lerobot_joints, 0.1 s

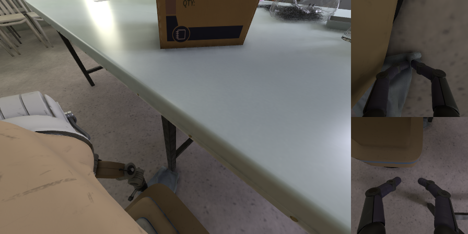R joints 34 120 -74 136 -19 18 105, 168 -384 432, 0 50 -86, 100 0 1, 37, tips 0 -27 146, 0 27 147. L joints 8 22 -34 57 -18 -35 -20, 140 304 17, -10 -3 -99, -36 93 0, 2, tips 0 11 145, 0 -8 144. Torso joints 56. Head 45 50. Camera 179 53 911, 45 46 -77, 71 -71 0
{"right_j1.pos": 34.4, "right_j2.pos": 120.1, "right_j3.pos": -74.3, "right_j4.pos": 135.8, "right_j5.pos": -19.5, "right_j6.pos": 17.8, "right_j7.pos": 104.6, "right_grip.pos": 29, "right_thumb_x.pos": 0.0, "right_thumb_y.pos": -27.0, "right_thumb_z.pos": 146.1, "right_index_x.pos": 0.0, "right_index_y.pos": 26.7, "right_index_z.pos": 146.7, "left_j1.pos": 7.9, "left_j2.pos": 21.7, "left_j3.pos": -34.2, "left_j4.pos": 56.6, "left_j5.pos": -18.1, "left_j6.pos": -34.9, "left_j7.pos": -20.4, "left_grip.pos": 2, "left_thumb_x.pos": 0.0, "left_thumb_y.pos": 10.8, "left_thumb_z.pos": 144.6, "left_index_x.pos": 0.0, "left_index_y.pos": -8.2, "left_index_z.pos": 144.1, "t1.pos": 56.4, "pan.pos": 44.9, "tilt.pos": 49.9}

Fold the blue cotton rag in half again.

{"right_j1.pos": 34.4, "right_j2.pos": 120.1, "right_j3.pos": -74.3, "right_j4.pos": 135.8, "right_j5.pos": -19.5, "right_j6.pos": 17.8, "right_j7.pos": 104.6, "right_grip.pos": 29, "right_thumb_x.pos": 0.0, "right_thumb_y.pos": -27.8, "right_thumb_z.pos": 146.1, "right_index_x.pos": 0.0, "right_index_y.pos": 27.1, "right_index_z.pos": 146.7, "left_j1.pos": 6.5, "left_j2.pos": 23.3, "left_j3.pos": -33.7, "left_j4.pos": 59.4, "left_j5.pos": -18.5, "left_j6.pos": -35.3, "left_j7.pos": -19.9, "left_grip.pos": 0, "left_thumb_x.pos": 0.0, "left_thumb_y.pos": 0.8, "left_thumb_z.pos": 140.4, "left_index_x.pos": 0.0, "left_index_y.pos": 4.6, "left_index_z.pos": 138.7, "t1.pos": 56.4, "pan.pos": 44.9, "tilt.pos": 49.9}
